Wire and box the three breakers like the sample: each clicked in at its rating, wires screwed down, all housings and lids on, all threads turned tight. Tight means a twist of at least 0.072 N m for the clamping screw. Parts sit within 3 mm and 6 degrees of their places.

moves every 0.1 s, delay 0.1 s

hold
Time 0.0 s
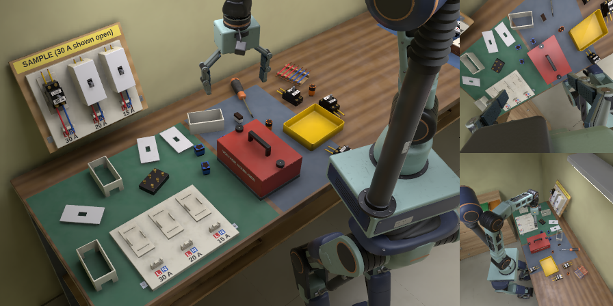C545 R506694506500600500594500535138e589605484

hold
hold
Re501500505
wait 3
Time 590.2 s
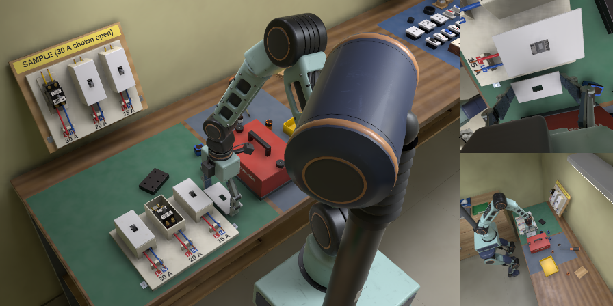C545 R496773479499600499439500579111e533627455

hold
hold
R499503499499500501517
hold
hold
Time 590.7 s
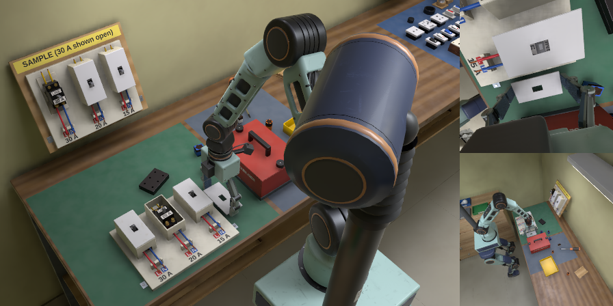C545 R496773479499600499438500579119e533627455

hold
hold
hold
R501500501
R502499502
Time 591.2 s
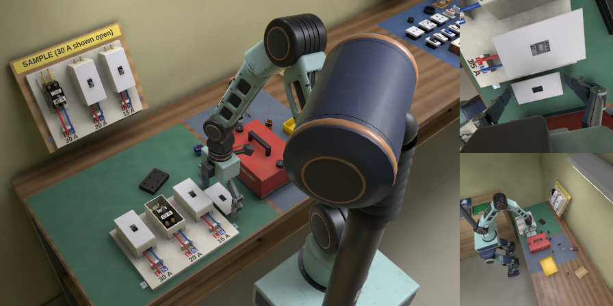C545 R496774479498600499438500579128e533627455

R504499502
R504498503
R504498502
R502499502
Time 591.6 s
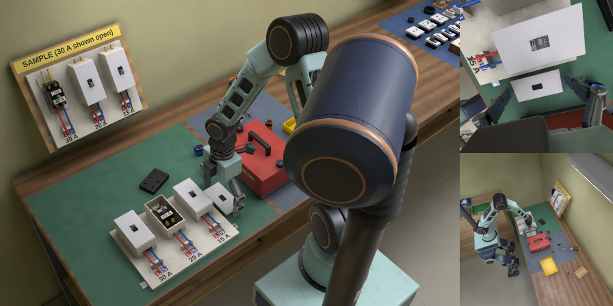C545 R497773480498600499439500579128e535627456

R501500501
hold
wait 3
R500500500500500500460
R500500500500500500460
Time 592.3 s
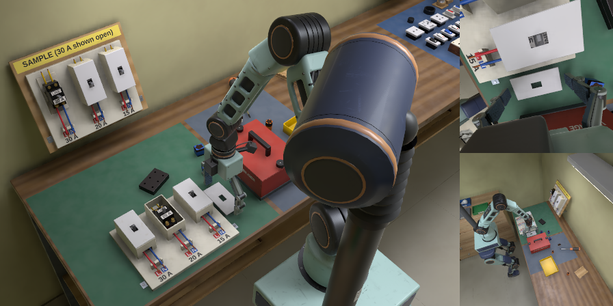C545 R498773481498600499439500579128e535627456

R500500500500500500460
R500500500500500500460
R500500500500500500490
R500500500500500500490
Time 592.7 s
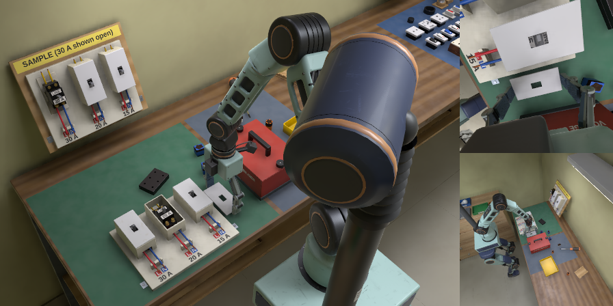C545 R498773481498600499439500579111e535627456

R500500500500500500490
hold
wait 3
R500497500
R500493500
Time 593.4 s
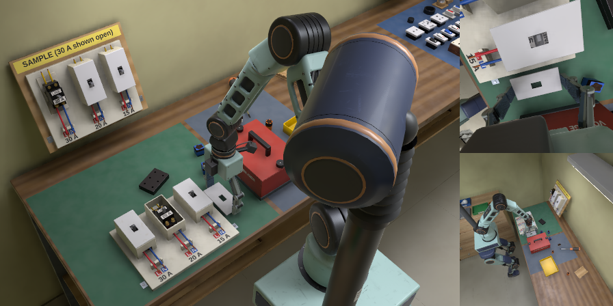C545 R498773481498600499439500579111e535627456

R500486500
R500479500
R500471500
R499466499
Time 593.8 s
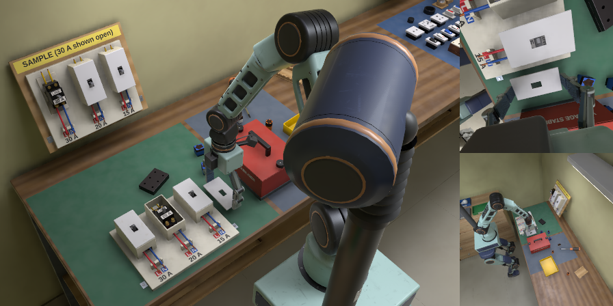C545 R498765481498600499439500579111e537623452

R497463498
R493464496
R483473491500500500500
R473484485
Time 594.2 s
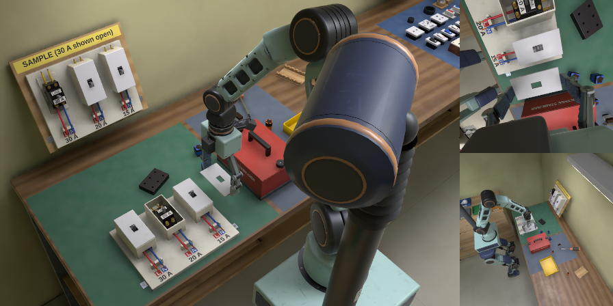C545 R496750479498600499439500579111e543616443

R464492480
R459497477
R457500475
R457501476
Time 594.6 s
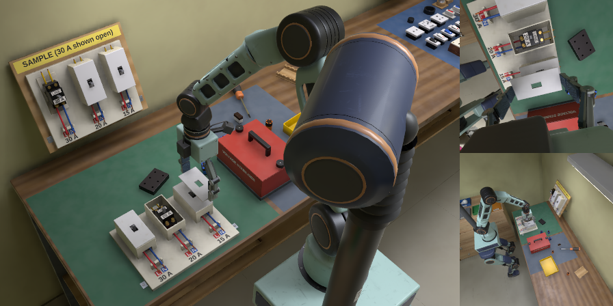C545 R477747469499600499439500579111e534616439

R458501477
R462503478
R471507483
R482511490
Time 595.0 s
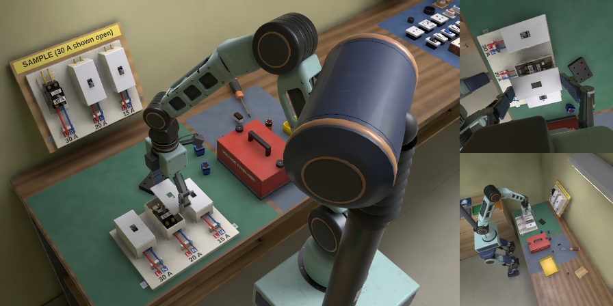C545 R462748460499600499439500579111e526618439

R492510496
R498508499
hold
hold
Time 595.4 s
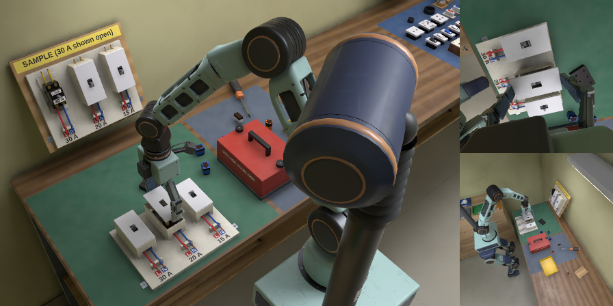C545 R459752458498600499439500579111e522621440

R500500500
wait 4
R500502500
R500504500
R500507499501500499500
R499508499
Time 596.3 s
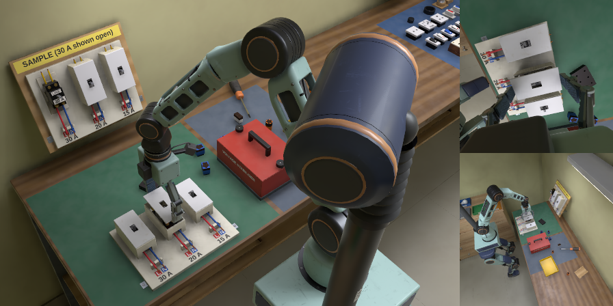C545 R459752458498600499439500579111e521622441

R499508500
R500508501
R500507500
R500505499
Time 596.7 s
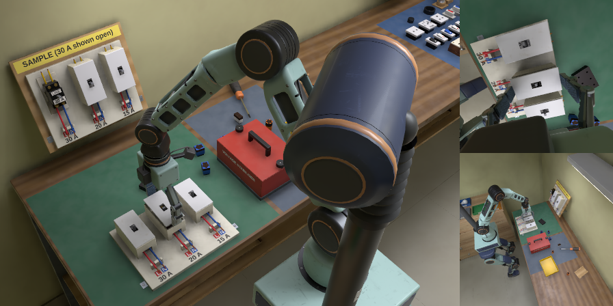C545 R459756458499600500439500579111e519623441

hold
hold
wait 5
R500501501
R500502501
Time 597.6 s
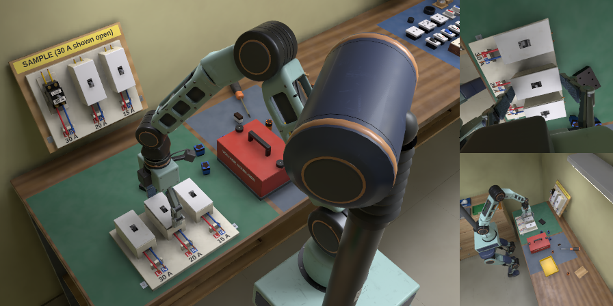C545 R459757458499600500439500579111e518624442

R500503500
R500504500
R500505500
R500505500
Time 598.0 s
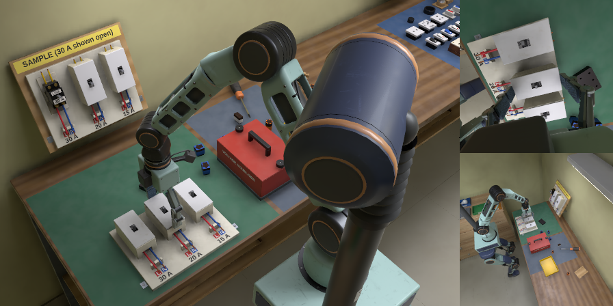C545 R459758458499600500438499579111e518624442

R500504500
hold
hold
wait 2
R500504500501500499517
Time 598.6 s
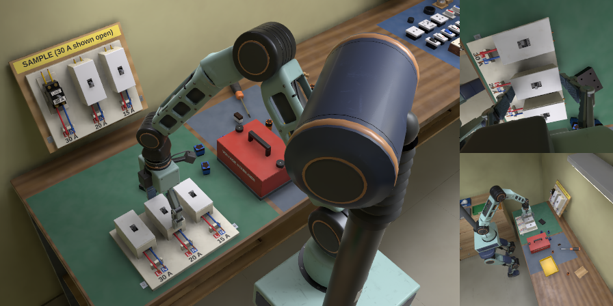C545 R459759458499600499438500579111e517625443

hold
hold
hold
hold
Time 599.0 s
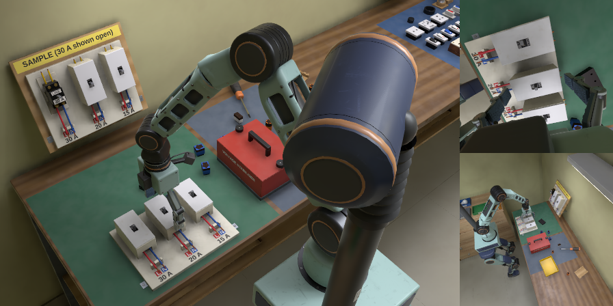C545 R459760458499600500438500579128e517625443

hold
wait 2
R500495500
R500488500
R501478499
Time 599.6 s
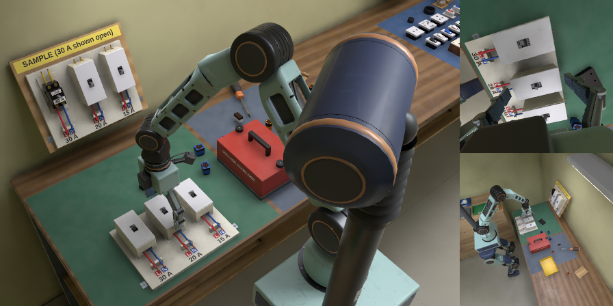C545 R459759458500600500438500579128e518624442

R501468499
R503458497
R504453495
R505454493
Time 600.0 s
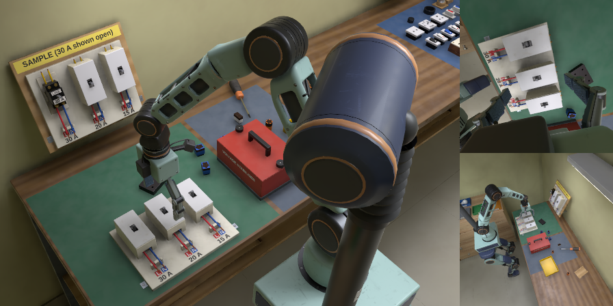C545 R460746458499600500438499579128e523619437

R505460492
R504471494
R503482497
R501492499
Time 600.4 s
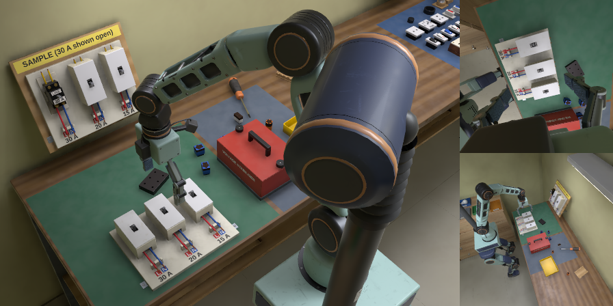C545 R462729455499600500438499579128e532611429

hold
hold
hold
hold
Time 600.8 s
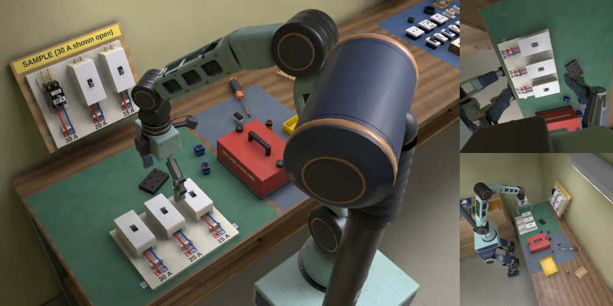C545 R462727454500600500438500579128e533611428

hold
hold
hold
hold
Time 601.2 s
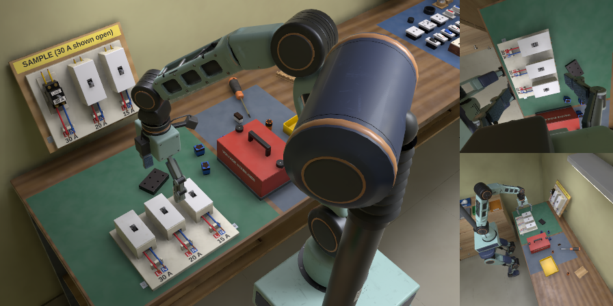C545 R462727454500600500438500579128e533611428

hold
hold
hold
hold
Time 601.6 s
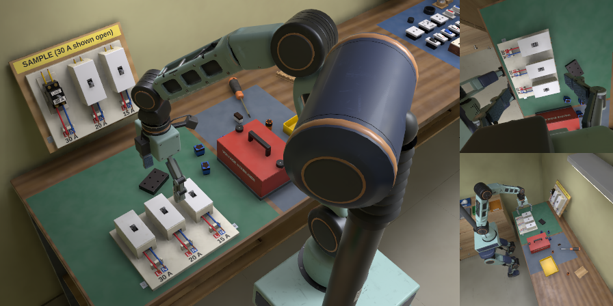C545 R462727454500600500438500579128e533611428

done
